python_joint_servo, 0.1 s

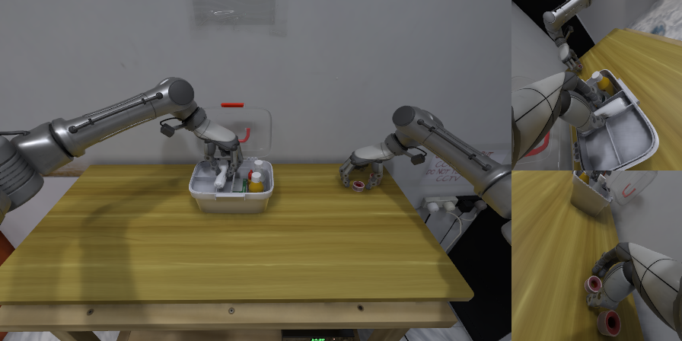R joints 64 44 -46 61 99 -74 -54, 771 -259 769, 0 0 -100, 26 97 0, 46, tips 14 20 134, 26 82 135, 7 82 135, -11 44 71. L joints 71 51 -55 90 106 -70 -37, 686 141 858, 0 0 -100, -7 100 0, 13, tips 16 -34 135, 26 -62 136, 7 -64 135, -11 -44 70. Torso joints 562. Base. Head 5 37. Camera 143 7 1275, 80 7 -60, 9 -100 0
right.servo_j([1.115, 0.773, -0.802, 1.073, 1.733, -1.287, -0.937])
right.gripper.move(0.046)
right.move_thumb(0.014, 0.020, 0.134)
right.move_index(0.026, 0.082, 0.135)
right.move_middle(0.007, 0.082, 0.135)
right.move_ring(-0.011, 0.044, 0.071)
left.servo_j([1.234, 0.898, -0.956, 1.576, 1.848, -1.215, -0.652])
left.gripper.move(0.013)
left.move_thumb(0.016, -0.034, 0.135)
left.move_index(0.026, -0.062, 0.136)
left.move_middle(0.007, -0.064, 0.135)
left.move_ring(-0.011, -0.044, 0.070)
torso.move(0.562)
base.move(0.000, 0.000, 0.000)
head.move(0.087, 0.641)

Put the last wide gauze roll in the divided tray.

right.servo_j([1.115, 0.773, -0.802, 1.074, 1.733, -1.287, -0.937])
right.gripper.move(0.038)
right.move_thumb(0.015, 0.025, 0.134)
right.move_index(0.026, 0.077, 0.135)
right.move_middle(0.007, 0.077, 0.135)
left.gripper.move(0.012)
left.move_thumb(0.016, -0.036, 0.134)
left.move_index(0.026, -0.063, 0.136)
left.move_middle(0.007, -0.065, 0.135)
head.move(0.085, 0.641)
